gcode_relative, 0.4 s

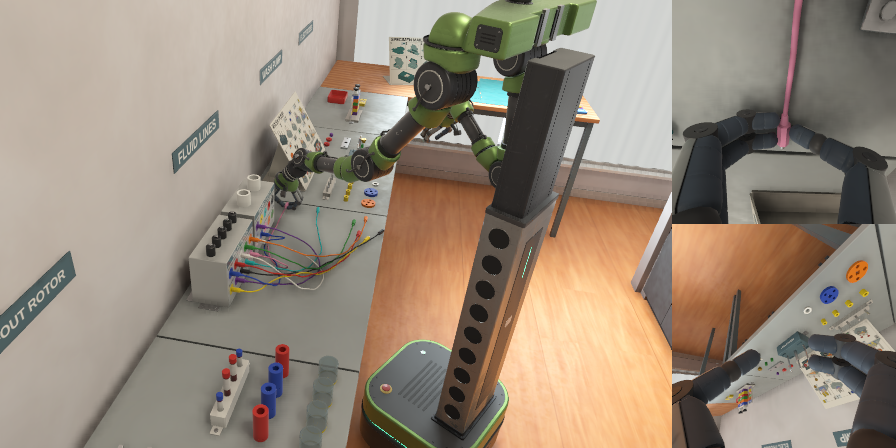R 399 -339 1087, 47 6 -88, 17 97 16, 47, tips 0 -33 130, 12 32 131, -12 31 130. L 695 152 851, 8 -9 -99, 86 51 2, 9, tips 0 14 129, 12 -13 130, -12 -13 130. Base. Camera -547 1418 1895, 52 -67 -53, -76 -65 7

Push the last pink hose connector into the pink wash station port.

T1 G91 G1 X0.0 Y0.0 Z0.0 A0.0 B0.0 C0.0 S47.4
T2 G91 G1 X0.0 Y0.0 Z0.0 A0.0 B0.0 C0.0 S0.0
T2 M100 (thumb) 0.0 -18.5 -16.1
T2 M100 (index) 0.0 13.8 -9.8
T2 M100 (middle) 0.0 12.9 -9.5
